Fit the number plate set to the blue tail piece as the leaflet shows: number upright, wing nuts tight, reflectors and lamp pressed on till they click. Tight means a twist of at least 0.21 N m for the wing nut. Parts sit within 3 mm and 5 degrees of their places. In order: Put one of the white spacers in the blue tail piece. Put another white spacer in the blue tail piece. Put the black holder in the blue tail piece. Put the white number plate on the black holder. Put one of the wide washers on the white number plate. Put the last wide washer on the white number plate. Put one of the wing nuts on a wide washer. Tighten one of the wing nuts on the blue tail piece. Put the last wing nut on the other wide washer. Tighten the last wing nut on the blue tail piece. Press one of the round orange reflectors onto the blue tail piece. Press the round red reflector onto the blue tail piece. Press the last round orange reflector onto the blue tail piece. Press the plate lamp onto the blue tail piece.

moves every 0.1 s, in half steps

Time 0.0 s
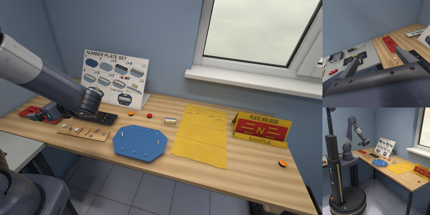C537 R400595367416539538540497592110e419500313

hold
B504500494
B513498480
B525496463
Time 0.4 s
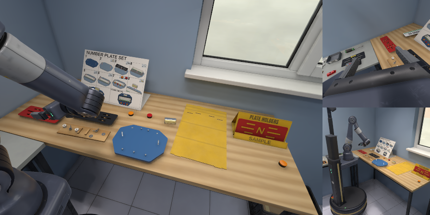C537 R404595370418539541544497590110e420500315

B535494449
B540493442
B539493442
B533495451
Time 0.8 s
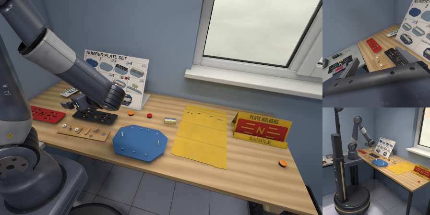C537 R423595386426539555558497581110e429500328

B523497465
B511498483
hold
hold
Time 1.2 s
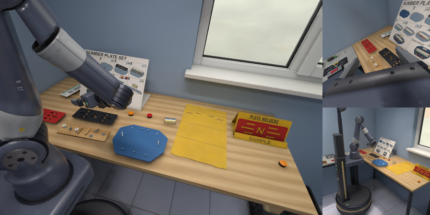C537 R429595389428539558562497578110e433500332

hold
hold
hold
hold
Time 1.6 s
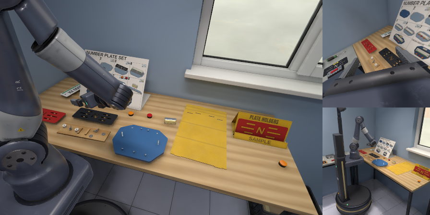C537 R428595389428539558562497578110e432500332

R487510490499490496460
R473522482496480490460
R464530474495470485460
R460536467494464480460
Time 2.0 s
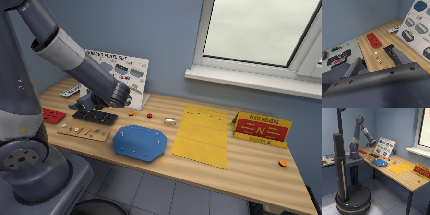C537 R422600385423547544547494588087e432500334

R460540458494458477460
R460542450495450476460
R467544445495448476465
R475540448497448477500
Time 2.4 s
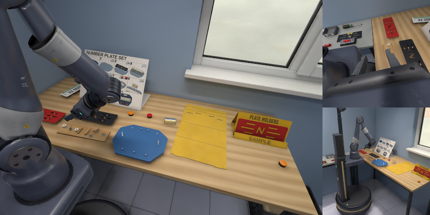C537 R414610374422562513510492599051e430500336

R484538448498448479500
R491534449498448479500
R498532451501446479500
R503530453502446480500
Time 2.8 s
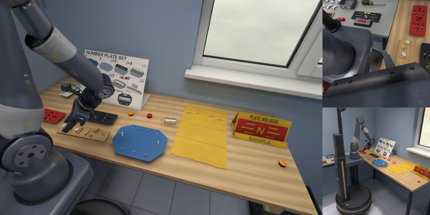C537 R413617363434573483469493595039e427500339

R511526457503446483500
R515524462503446483500
R521522467503446483500
R524520470504446484500
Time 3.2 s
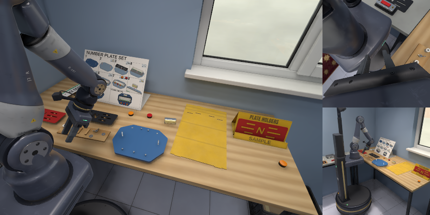C537 R417622355456581462432498574039e424501341

R528518477505446486500
R529514484504446487500
R530512490504444487500
R532512495504444487500
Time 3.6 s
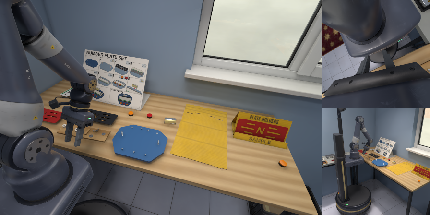C537 R423626351483586451408504539039e421501343

R533508501503444489500
R533506507503444489500
R530506512504444490500
R529504516503444491500
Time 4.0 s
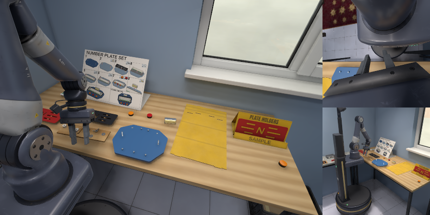C537 R430627353511587452401511497039e418501344

R526502522503444491500
R523502528503444491500
R519500532503444491500
R518498536501444493500
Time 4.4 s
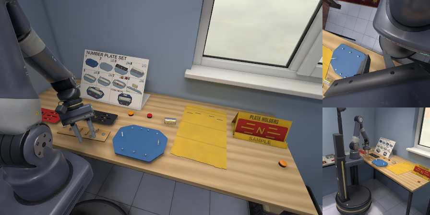C537 R435628360535586464412517456039e414501345

R511496541501444493500
R506496542501444493500
R501496545501444493500
R497496547500444494500
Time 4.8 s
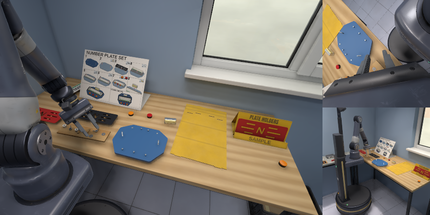C537 R436627370551584483440521423039e411501345

R490496548498444493500
R485494550500444492500
R478492551500444492500
R474492547498444493500
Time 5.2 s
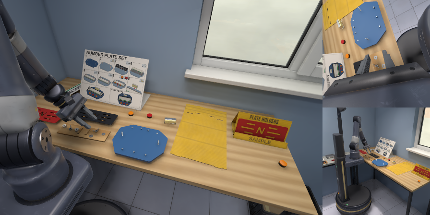C537 R432625381558581506479522405039e407501345

R467494546498444493500
R461494546498444493500
R455492543497444492500
R451492542498444490500
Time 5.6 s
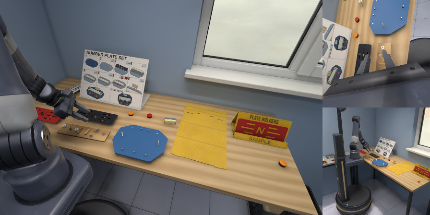C537 R422624391556578529523520405039e404501343

R446494539500444492500
R443494534498444490500
R438494529498444490500
R434494525498444490500
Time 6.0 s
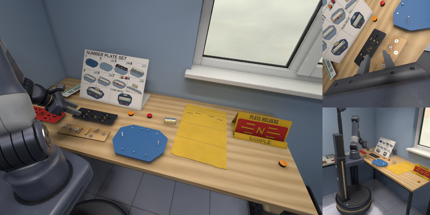C537 R409623399544574550562515423039e400501342

R430494521497444489500
R427494515498446487500
R424496510500446489500
R428496503500448489500
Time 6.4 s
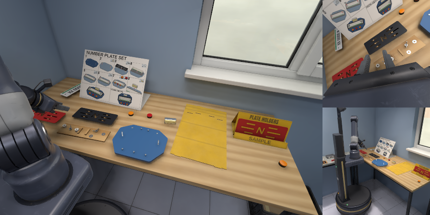C537 R392622402527572564589507455039e397501341

R459496499500468494500
R487498499
hold
hold
R503500500500500500500
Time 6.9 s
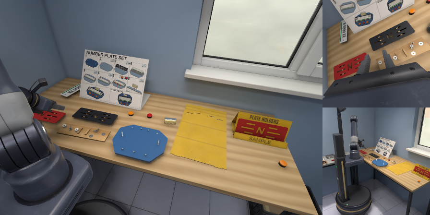C537 R388622402522571567593505464039e396501340

R500506500500498500500
R486542500500490497500
R473580499500480494500
R470590499498478493500
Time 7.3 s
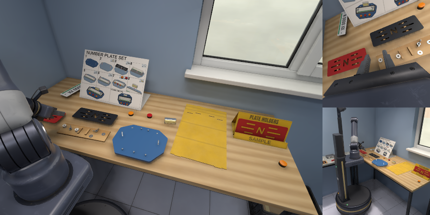C537 R385634402517571568596502473039e386507350

R473578496499480496500
R479562493500484497500
R486546495501488499500
R491526497500494500500
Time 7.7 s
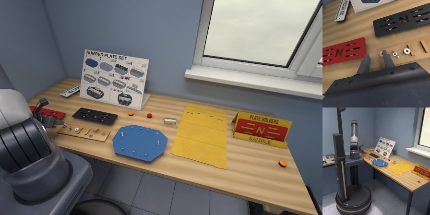C537 R380646401512571570599500484039e371520363

hold
hold
hold
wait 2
R503498500
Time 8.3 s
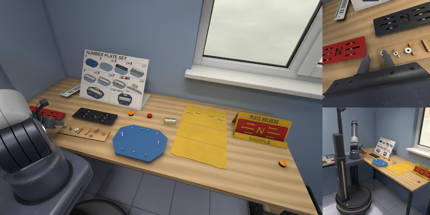C537 R380647401511571570599500484039e370521363

R504498499
R504498499
hold
hold
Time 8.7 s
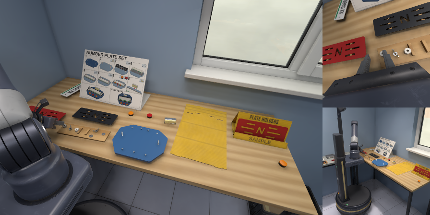C537 R380646401511571570599500484039e370520363

R514502505500500500490
R526508511
R527512512
R520514511
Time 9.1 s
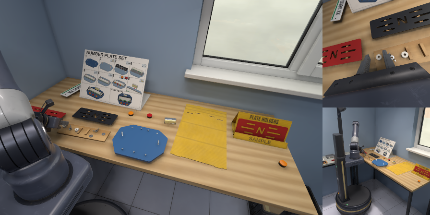C537 R384648403511571569599500484039e372522368

R511516505
R506516500
R504512499
R503510500
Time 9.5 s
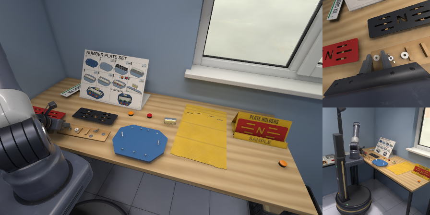C537 R385652404511571570599500484029e371526372

hold
hold
hold
R501500499500500500472
hold
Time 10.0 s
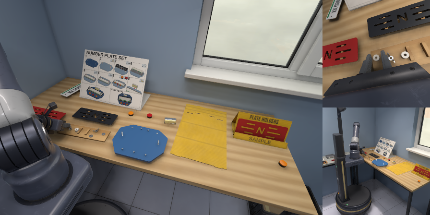C537 R385652404511571570599500484025e371527373

hold
hold
hold
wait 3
R501474499
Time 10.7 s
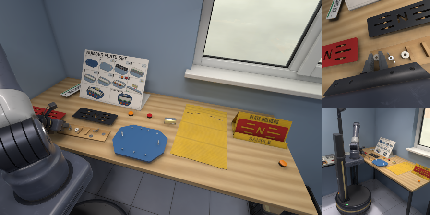C537 R385652404512571570599500484016e371527373

R507448498500504500500
R531438491500512500500
R558438486500522500500
R589440480501534501500
